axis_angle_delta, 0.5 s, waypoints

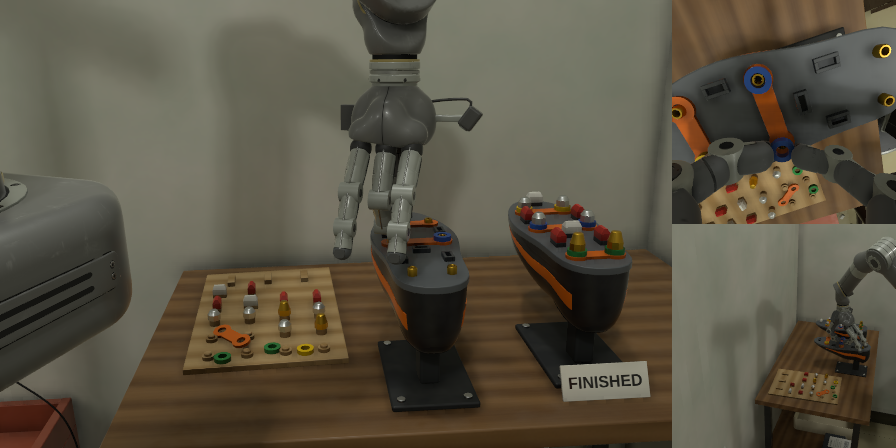R 585 -108 171, -7 0 -100, -99 -11 7, 14, tips 0 -21 158, 30 110 168, 0 16 160, -30 110 167. Base. Camera -159 -379 427, 86 40 -30, 41 -91 -3

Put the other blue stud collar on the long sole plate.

position: 0.0 0.0 -0.4; gripper: 0.0; thumb: 0.0 0.2 -0.1; index: 0.0 0.0 0.0; middle: 0.0 -0.2 -0.2; ring: 0.0 0.1 0.0
base: 0.0 0.0 0.0
